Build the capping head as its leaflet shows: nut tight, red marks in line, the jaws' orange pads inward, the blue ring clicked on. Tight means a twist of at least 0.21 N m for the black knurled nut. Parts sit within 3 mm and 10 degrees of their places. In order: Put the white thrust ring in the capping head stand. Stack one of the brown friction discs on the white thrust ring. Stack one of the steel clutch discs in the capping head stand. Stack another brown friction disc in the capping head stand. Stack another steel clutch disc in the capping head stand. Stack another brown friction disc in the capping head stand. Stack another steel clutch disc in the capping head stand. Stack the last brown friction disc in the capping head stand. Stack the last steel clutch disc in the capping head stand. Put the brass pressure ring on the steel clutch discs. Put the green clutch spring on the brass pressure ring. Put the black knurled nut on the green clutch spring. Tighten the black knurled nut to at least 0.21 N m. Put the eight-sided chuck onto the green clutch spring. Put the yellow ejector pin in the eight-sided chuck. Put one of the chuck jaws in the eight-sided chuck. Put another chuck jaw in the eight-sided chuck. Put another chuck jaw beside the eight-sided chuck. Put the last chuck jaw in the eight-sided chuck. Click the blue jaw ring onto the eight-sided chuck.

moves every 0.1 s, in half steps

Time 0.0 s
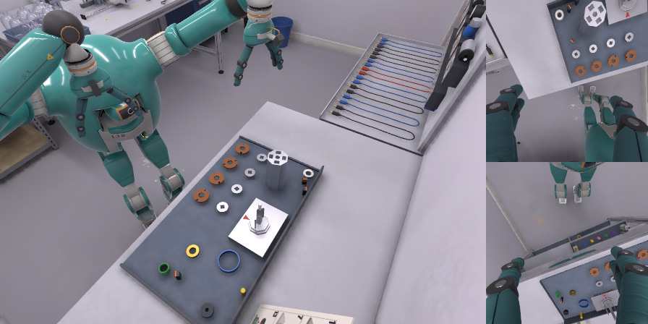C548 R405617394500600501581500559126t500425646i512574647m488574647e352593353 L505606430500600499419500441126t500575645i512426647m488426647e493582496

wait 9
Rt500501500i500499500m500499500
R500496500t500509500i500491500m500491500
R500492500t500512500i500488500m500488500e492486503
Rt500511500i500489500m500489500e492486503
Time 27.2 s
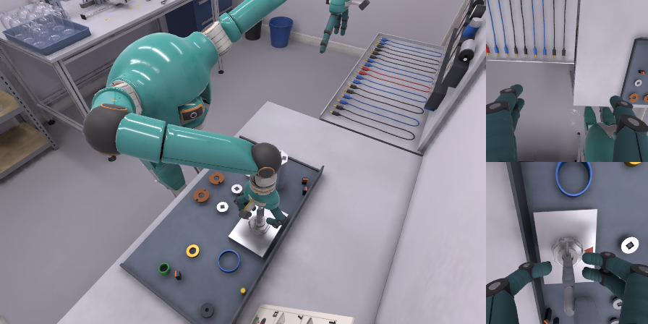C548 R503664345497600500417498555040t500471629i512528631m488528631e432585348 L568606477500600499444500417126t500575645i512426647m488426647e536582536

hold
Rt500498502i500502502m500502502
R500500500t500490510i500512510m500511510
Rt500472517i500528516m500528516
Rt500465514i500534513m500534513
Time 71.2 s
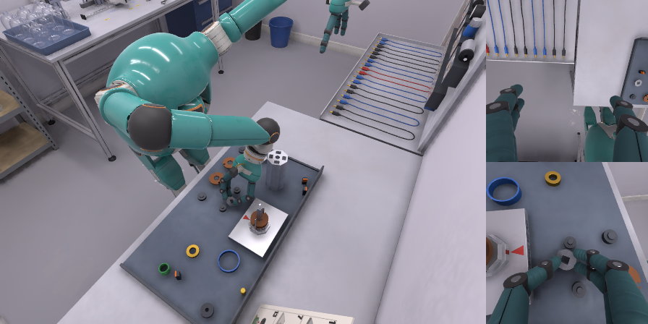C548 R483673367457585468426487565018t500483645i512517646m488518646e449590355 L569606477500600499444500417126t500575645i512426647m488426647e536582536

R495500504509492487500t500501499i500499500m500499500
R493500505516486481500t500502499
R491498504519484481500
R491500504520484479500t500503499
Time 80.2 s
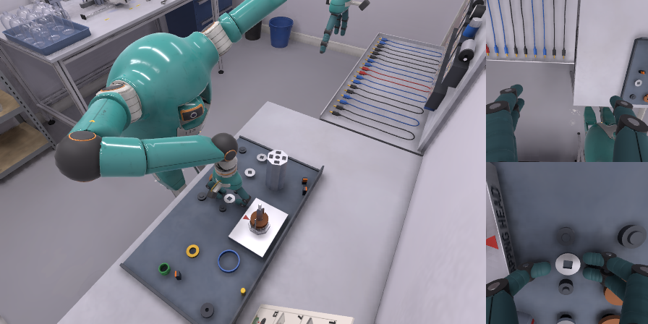C548 R481680370500600500414500551042t500470629i512529630m488529630e418594340 L569606477500600499444500417126t500575645i512426647m488426647e536582536

hold
hold
Rt500505500i500497501m500497501
Rt500512500i500489501m500489501
Rt500502499i500499500m500499500
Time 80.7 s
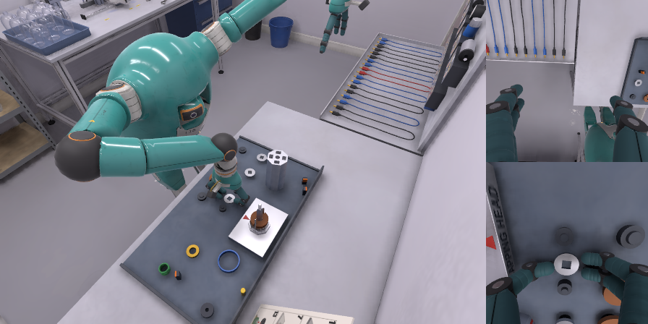C548 R481680370500600500414500551030t500477629i512524630m488524630e418594339 L568606478500600499444500417126t500575645i512426647m488426647e536582536

Rt500502499i500498500m500498500
Rt500501499i500499499m500499499
Ri500498500
Rt500503499i500497500m500497500
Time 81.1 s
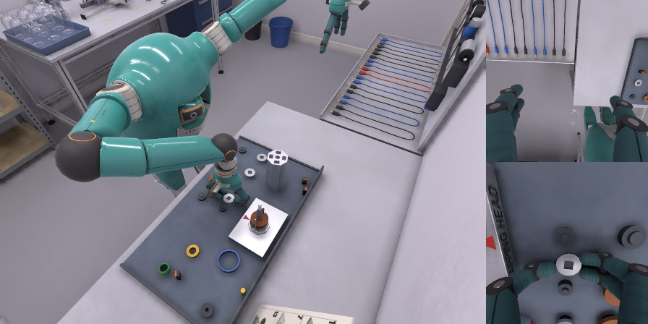C548 R481680370500600500414500551029t500478628i512524629m488523629e418594339 L568606478500600499444500417126t500575645i512426647m488426647e536582536

Rt500503499i500497500m500497500
Ri500496500m500497500
Rt500501500i500498500m500499500
R501498498m500498500
R501494498
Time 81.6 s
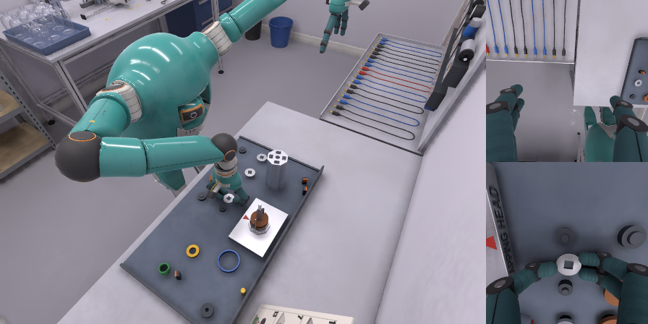C548 R481680370500600500414500551027t500479628i512523629m488522630e418594339 L569606477500600499444500417126t500575645i512426647m488426647e536582536

R501488498i500498500
R500484500t500502500i500498500m500498500
R500486500t500503499i500497500m500497500
R500490500m500497499
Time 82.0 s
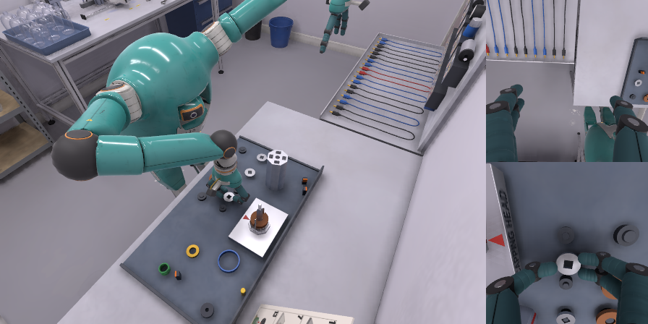C548 R481677370500600500414500551026t500479629i512522630m488522630e417593340 L568606477500600499444500417126t500575645i512426647m488426647e536582536

R500494500t500504498i500496499m500496499
Rt500505498
hold
hold
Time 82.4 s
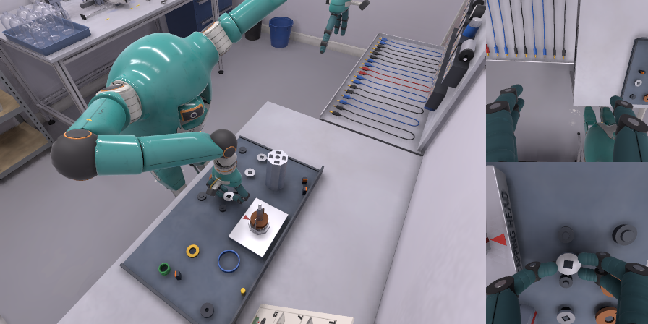C548 R481677370500600500414500551026t500479629i512522630m488522630e417593340 L569606477500600499444500417126t500575645i512426647m488426647e536582536

R500488500
R500474500
R500450500500498500500
R501428498
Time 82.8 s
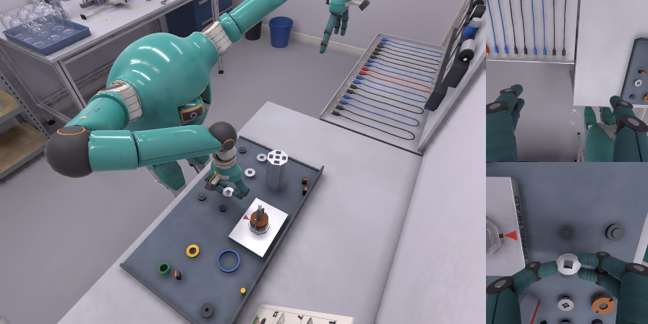C548 R481669370500600500413500550026t500479629i512522630m488522630e415591340 L569606477500600499444500417126t500575645i512426647m488426647e536582536

R506414492500496500500
R515410485499494502500e492470511
R528416467499492502500e509474514
R544432451500492500500e520484510
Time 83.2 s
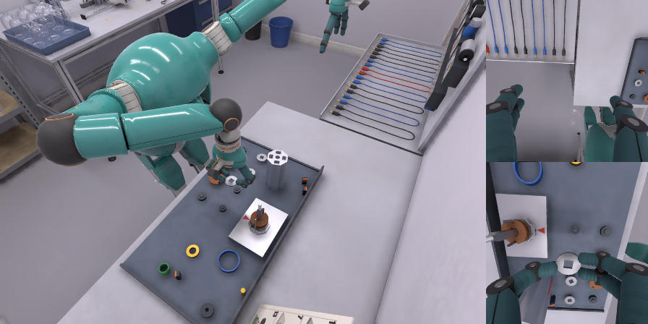C548 R485650365500600500411500546026t500479629i512522630m488522630e414585342 L568606478500600499444500417126t500575645i512426647m488426647e536582536

R553458437500492500500e532496508
R559478429500492500500e544502507
R558494431497494501500
R553498437498496499500
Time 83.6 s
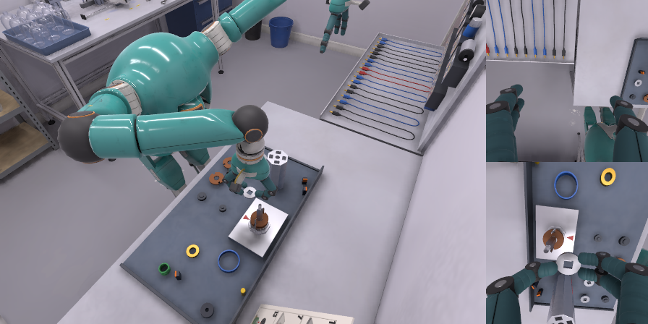C548 R498646350499600500409499541026t500479629i512522630m488522630e422585344 L569606477500600499444500417126t500575645i512426647m488426647e536582536

R537502456498496499500
R523500474
R511500488
hold
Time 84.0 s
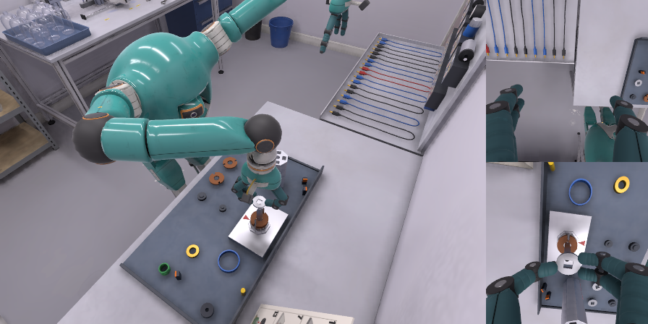C548 R502646345500600500408500540026t500479629i512522630m488522630e427587345 L569606477500600499444500417126t500575645i512426647m488426647e536582536

hold
hold
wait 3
R500508500
R502516501
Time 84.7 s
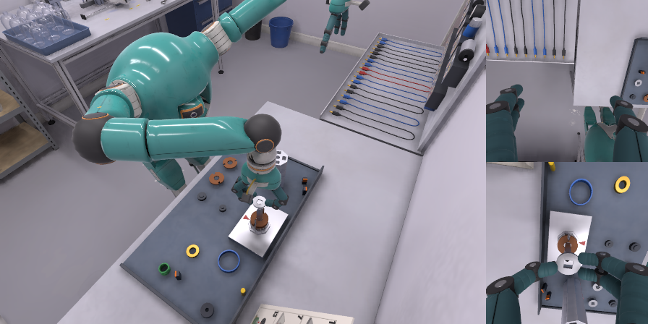C548 R502646345500600500408500540026t500479629i512522630m488522631e427587345 L569606477500600499444500417126t500575645i512426647m488426647e536582536

R503528499
R502534501
R500534500
R500528500
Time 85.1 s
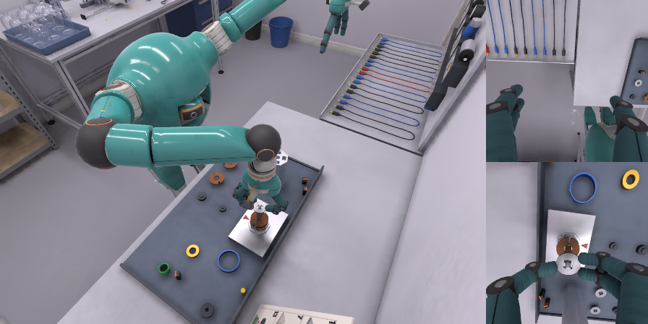C548 R503653345500600500408500540026t500479629i512522630m488522631e428590344 L569606477500600499444500417126t500575645i512426647m488426647e536582536

R500528500501500498500
R500532500
R500538500
R500542500500498500500
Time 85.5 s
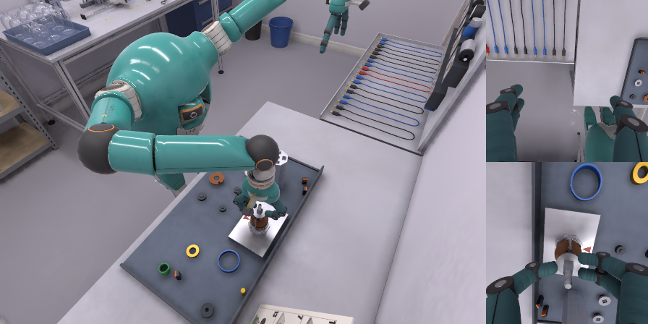C548 R503660345501600500408501540026t500479629i512522630m488522631e428593342 L568606477500600499444500417126t500575645i512426647m488426647e536582536

R500534500e503506499
R500522500
R499510502
hold
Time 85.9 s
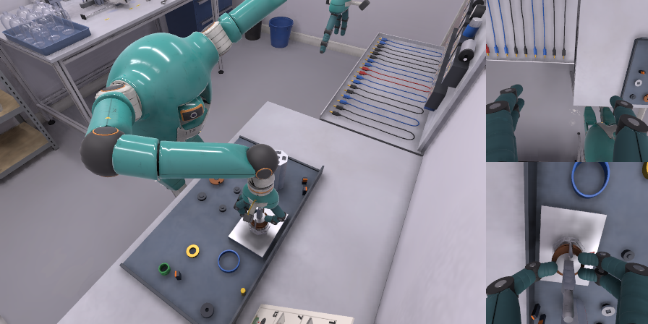C548 R503665345501600500408501539026t500479629i512522630m488522631e429594342 L569606478500600499444500417126t500575645i512426647m488426647e536582536

hold
Rt500504499
Rt500499505i500499503m500500503
Rt500482516i500519515m500519515
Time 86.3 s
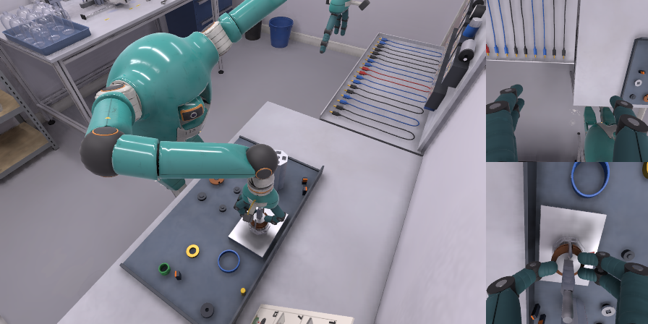C548 R503665345501600500408501539027t500478632i512522632m488522632e428594342 L569606477500600499444500417126t500575645i512426647m488426647e536582536

Rt500459518i500540518m500540518
Rt500452512i500549512m500549512
hold
hold
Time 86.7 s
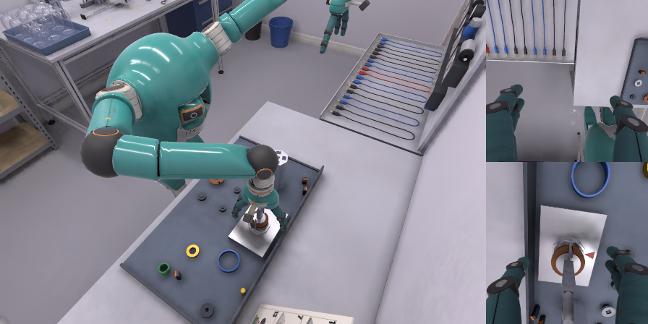C548 R503666345500600500408500539122t500431647i512570648m488570648e429594342 L569606477500600499444500417126t500575645i512426647m488426647e536582536

R500498500t500492498i500506499m500506499
Rm500503499
R499500502t500502499i500496500m500497500
R496500512500502500500t500511500i500488500m500488500
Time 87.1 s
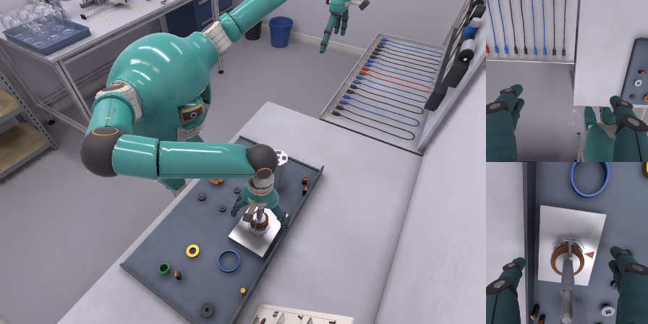C548 R502666345501600500408500539125t500429646i512571647m488571647e428594342 L569606477500600499444500417126t500575645i512426647m488426647e536582536

R492500525500506500500t500511499
R481500549500516500500t500510499i500490499m500490499
R472500571500524500500t500507499i500490499m500490499
R469500585500530500500t500506500i500489500m500490500
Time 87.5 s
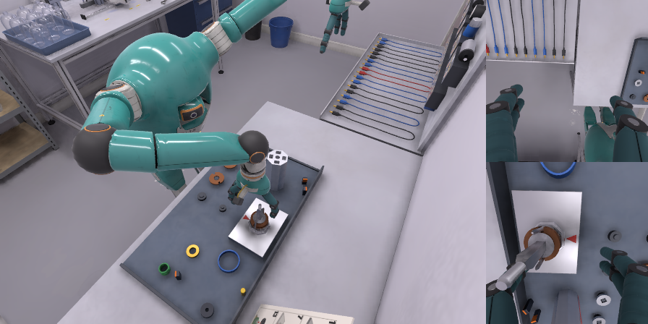C548 R498665358501600499414501551098t500441645i512556647m488556647e426592342 L569606477500600499444500417126t500575645i512426647m488426647e536582536

R466500591502534501500t500505500i500489500m500489500
R466500591502536501500t500506500i500488500m500488500e499474511
R468500587502536501500t500507500i500488500m500489500
R469500585502536501500t500508500i500495500m500490500
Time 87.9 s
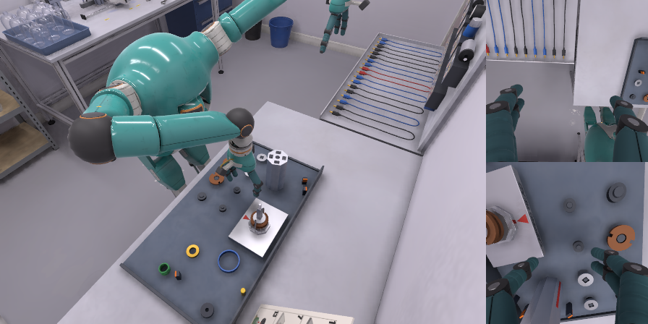C548 R491666377500600499431501572077t500449645i512542647m488543647e426587344 L568606477500600499444500417126t500575645i512426647m488426647e536582536

R469500585502536501500t500509500i500495500m500495500
R468498587502538501500t500509500i500496500m500496500
R466500591504536502500t500504500i500499500m500499500
R465502588504532502500i500495500m500496500e528472528
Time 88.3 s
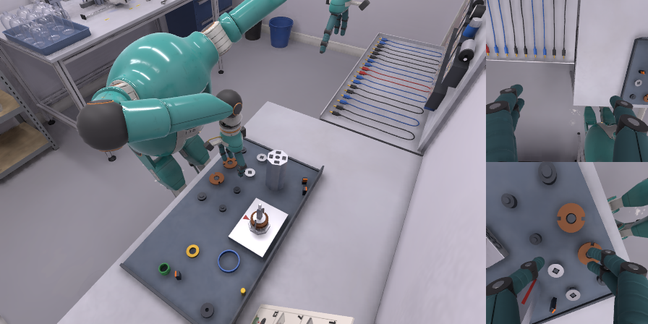C548 R483665396500600500453500588065t500457646i512539647m488539647e430582348 L569606477500600499444500417126t500575645i512426647m488426647e536582536

R471504577502526501500t500503500i500499500m500499500
R481514549502518501500t500503500i500498500m500498500
R493520521502510501500t500507499i500496499m500496499
R498516504t500502500i500501500m500501500
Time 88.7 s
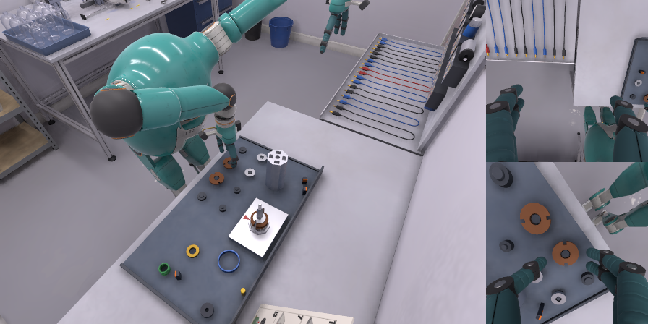C548 R480668405500600500463500593057t500462645i512536646m488536646e436579353 L569606477500600499444500417126t500575645i512426647m488426647e536582536

Ri500501500
hold
Rm500501500
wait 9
R503506499
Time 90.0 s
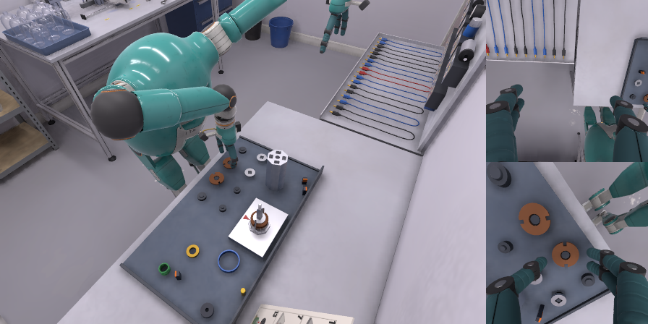C548 R480669405500600500463500593060t500461645i512537647m488538647e436580353 L569606477500600499444500417126t500575645i512426647m488426647e536582536

R504512497
R505522496499502497500
R505528496
R501524498
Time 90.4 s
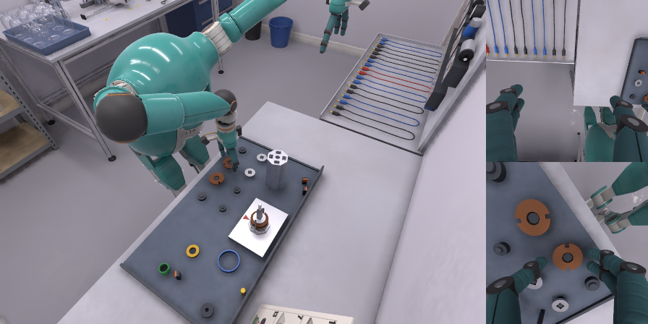C548 R481673404501600500464500593060t500461645i512537647m488538647e438582352 L569606477500600499444500417126t500575645i512426647m488426647e536582536

R500516500
R500508500
hold
hold
Rt500504500i500496500m500496500
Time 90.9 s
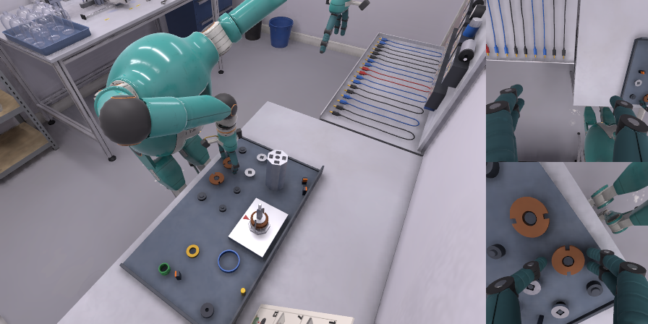C548 R481675404501600500464500593060t500461645i512537647m488538647e439583352 L569606477500600499444500417126t500575645i512426647m488426647e536582536

Rt500512500i500488500m500488500
Rt500512500m500488500
Rt500504499i500497499m500497499
Rt500509497i500494498m500494498
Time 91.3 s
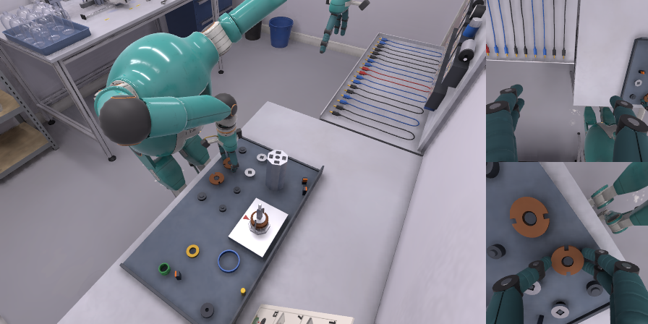C548 R481675404501600500464500593045t500469646i512530646m488530647e439583352 L569606477500600499444500417126t500575645i512426647m488426647e536582536

Rt500515495i500489497m500490497
Rt500516496i500488498m500488498
Ri500487497m500487497
Rt500515496i500487497
hold
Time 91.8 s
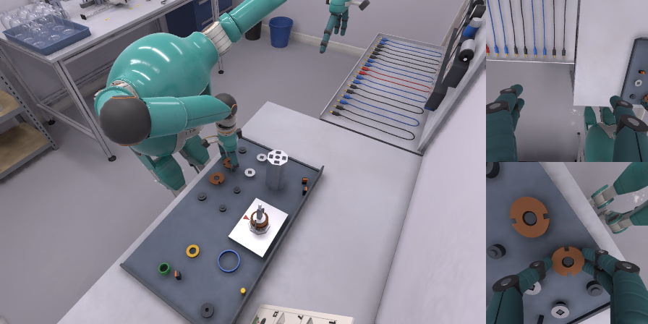C548 R481675404501600500464500593041t500471645i512529646m488529646e439583352 L569606477500600499444500417126t500575645i512426647m488426647e536582536

hold
R500488500
R500472500
R502446496500494500500
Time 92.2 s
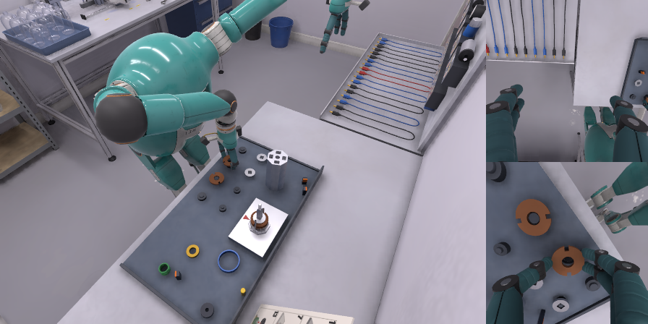C548 R481671404501600500463500593041t500471645i512529646m488529646e437582352 L569606477500600499444500417126t500575645i512426647m488426647e536582536

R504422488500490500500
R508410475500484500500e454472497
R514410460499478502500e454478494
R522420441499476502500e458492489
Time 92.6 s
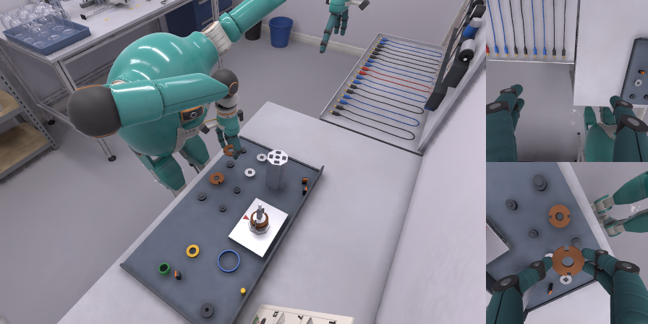C548 R483652397500600500451500587041t500471645i512529646m488529646e428576351 L568606478500600499444500417126t500575645i512426647m488426647e536582536

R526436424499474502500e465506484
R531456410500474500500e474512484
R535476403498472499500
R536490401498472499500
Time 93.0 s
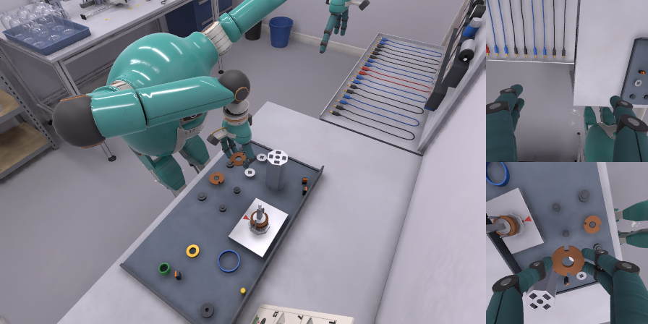C548 R490643378500600501434500576040t500471645i512528646m488528646e422579347 L568606477500600499444500417126t500575645i512426647m488426647e536582536

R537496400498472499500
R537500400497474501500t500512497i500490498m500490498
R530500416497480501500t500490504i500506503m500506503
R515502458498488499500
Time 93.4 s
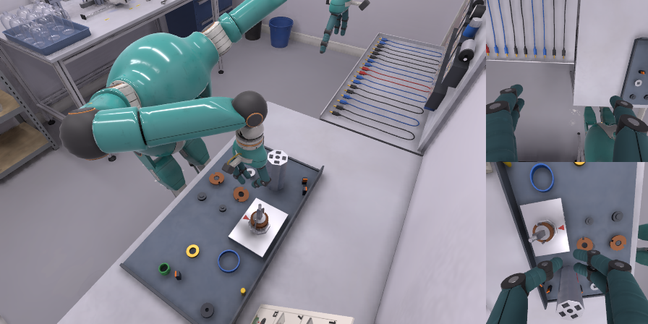C548 R497643359500600501423499564021t500481643i512519645m488519645e423584345 L569606477500600499444500417126t500575645i512426647m488426647e536582536

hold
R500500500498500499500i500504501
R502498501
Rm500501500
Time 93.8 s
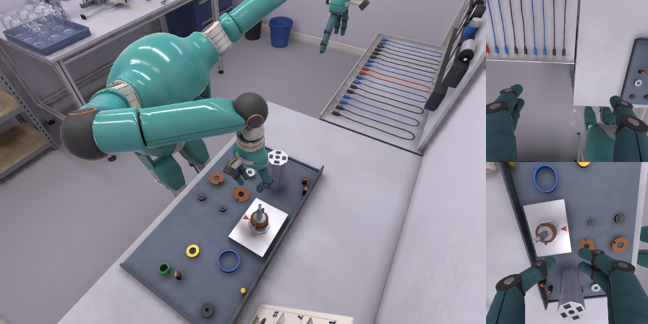C548 R497643359500600500422500563034t500474645i512525647m488524647e423584345 L568606477500600499444500417126t500575645i512426647m488426647e536582536

R500500500
R500500500
Rt500497501i500503501m500504501
Rt500488503i500516503m500516503
Rt500469504i500531503m500530503
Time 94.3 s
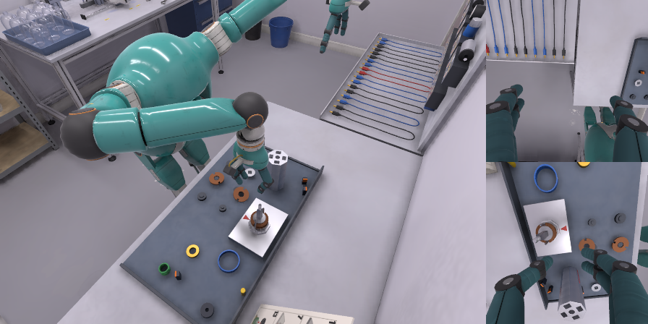C548 R497643359500600500422500563051t500466648i512534649m488534649e423584345 L569606477500600499444500417126t500575645i512426647m488426647e536582536

Rt500461501i500542500m500541500
Rt500465497i500531498m500531498
Rt500481496i500519496m500519496
Rt500490497i500508497m500509497
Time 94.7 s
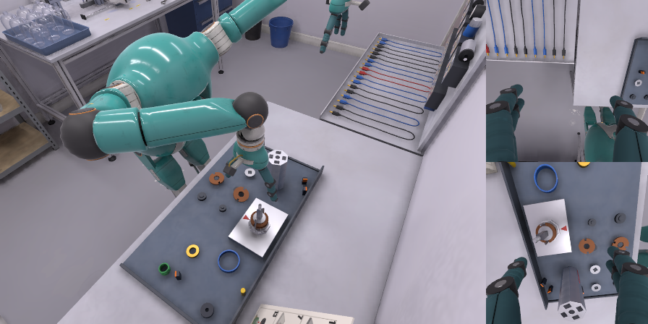C548 R497643359500600500422500563125t500428647i512571648m488570648e424584345 L569606477500600499444500417126t500575645i512426647m488426647e536582536

Rt500495498
Rt500496499
Rt500500499i500500499m500499500
R497500505500496500500t500510500i500491500m500490500
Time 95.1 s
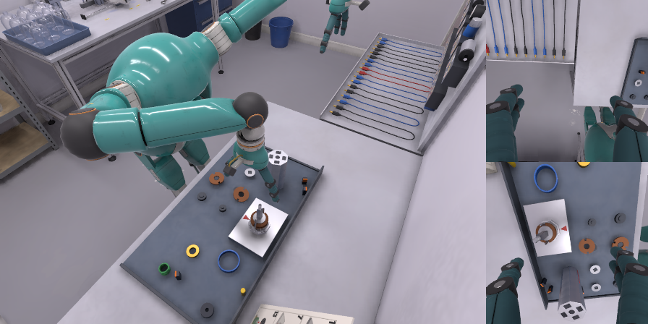C548 R497643359500600500422500563126t500425645i512572647m488572647e424584345 L569606477500600499444500417126t500575645i512426647m488426647e536582536

R493500514500492500500t500513500i500488500m500488500
R484508530503480499500t500512500i500488500m500489500
R476522546504466500500t500509500i500489500m500489500
R476540546506454501500t500506500i500489500m500489500
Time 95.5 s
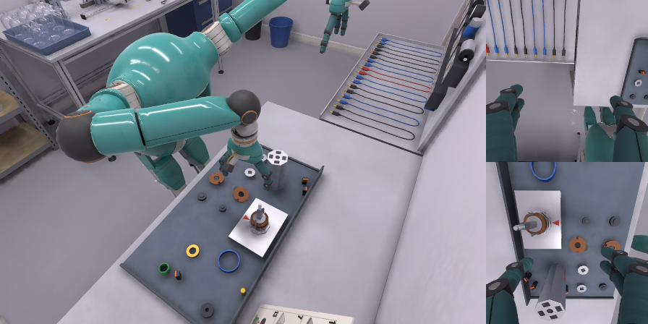C548 R493646366500600502412499547099t500440646i512557647m488557647e422585344 L568606477500600499444500417126t500575645i512426647m488426647e536582536

R481556540509444500500t500506500i500489500m500489500
R485568528508440502500t500506500i500489500m500489500
R491572518508440502500t500507500i500489495m500489495e512530490
R496574512507444504500t500508500i500488491m500489491e517528493
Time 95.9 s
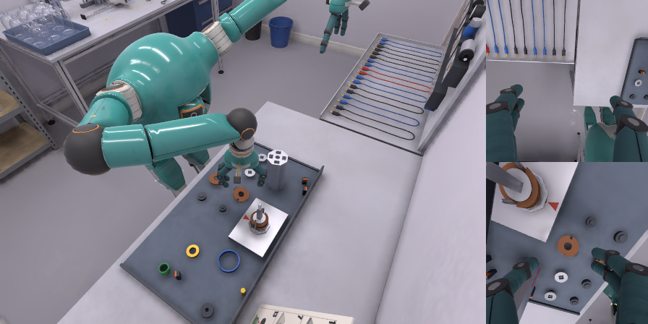C548 R491661372496600508400496504077t500448646i512542644m488542644e423591342 L569606477500600499444500417126t500575645i512426647m488426647e536582536

R499572506505450503500t500509499m500492491
R498560504504462502500t500509496i500496493m500496493
R500540500502478501500t500509492i500497494m500497494
R500520500502490501500t500507491
